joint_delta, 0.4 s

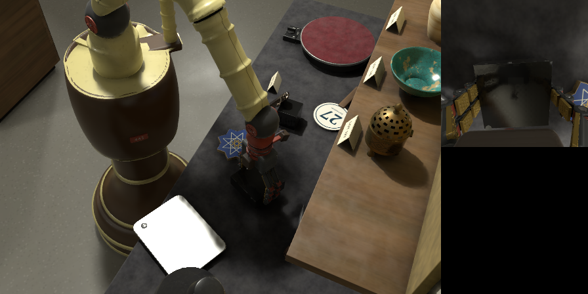R joints -28 24 32 86 1 38 98, 556 278 37, -1 1 -100, -95 -32 0, 109. Torso joints 252. Camera 1221 -54 1167, -58 20 -79, 33 94 -1

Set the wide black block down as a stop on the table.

R511517509495495481518522
